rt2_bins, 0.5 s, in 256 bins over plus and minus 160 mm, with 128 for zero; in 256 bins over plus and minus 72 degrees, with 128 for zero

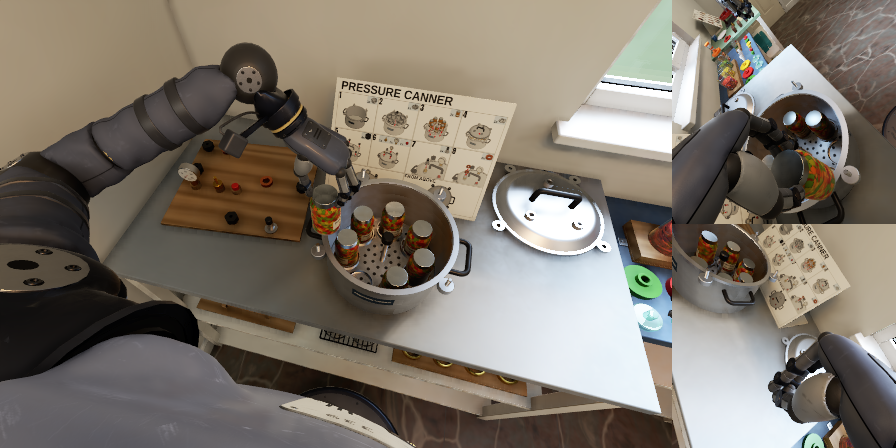R 450 -350 284, -1 0 -100, 64 76 0, 0, tips 14 42 124, 24 50 126, 6 51 126, -10 42 60, -21 40 54. L 423 196 285, 0 0 -100, -15 99 0, 39, tips 15 -19 124, 23 -72 125, 6 -72 125, -10 -42 56, -22 -41 51. Base. Head 25 57. Camera 114 30 724, 50 23 -84, 43 -91 0

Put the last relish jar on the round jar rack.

0 128 128 128 128 128 128 255 128 128 128 128 128 128 128 128 128 128 128 128 128 128 128 115 68 103 128 128 77 192 128 128 128 128 128 128 128 128 128 128 128 128 128 128 128 128 128 128 128 128
